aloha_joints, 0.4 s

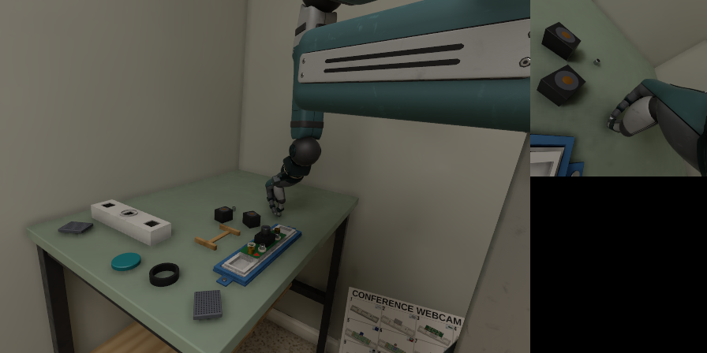R joints 12 72 114 -44 -12, 497 -84 820, -1 -13 -99, 100 -4 0, 1, tips 16 34 124, 17 57 125, 6 44 68. Torso joints 832. Base. Camera -107 387 1133, 79 -55 -26, -55 -83 8
[0.208, 1.258, 1.997, -0.769, -0.214, 0.01, 0.016, 0.034, 0.124, 0.017, 0.057, 0.125, 0.006, 0.044, 0.068, 0.832, 0.000, 0.000, 0.000]

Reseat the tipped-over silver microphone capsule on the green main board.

[0.183, 1.277, 2.009, -0.852, -0.481, 0.00, 0.016, 0.037, 0.124, 0.017, 0.055, 0.124, 0.006, 0.044, 0.068, 0.832, 0.000, 0.000, 0.000]
